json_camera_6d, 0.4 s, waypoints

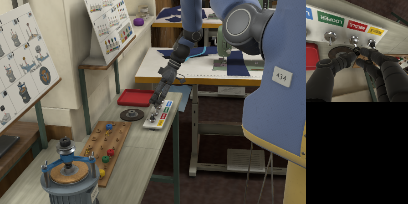R 8 -7 1924, -47 87 17, 7 22 -97, 2, tips 0 -13 177, 15 15 179, -15 8 177. Base. Camera 936, -4 -90 -44
{"arm": {"position": [0.008, -0.007, 1.924], "rotation": [0.881, 0.444, 0.161, 0.067, 0.221, -0.973], "gripper": 0.002, "thumb": [0.000, -0.013, 0.177], "index": [0.015, 0.015, 0.179], "middle": [-0.015, 0.008, 0.177]}, "base": [0.000, 0.000, 0.000]}

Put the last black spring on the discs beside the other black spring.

{"arm": {"position": [0.008, 0.000, 1.929], "rotation": [0.882, 0.443, 0.161, 0.066, 0.222, -0.973], "gripper": 0.000, "thumb": [0.000, -0.009, 0.176], "index": [0.015, 0.009, 0.176], "middle": [-0.015, 0.008, 0.177]}, "base": [0.000, 0.000, 0.000]}
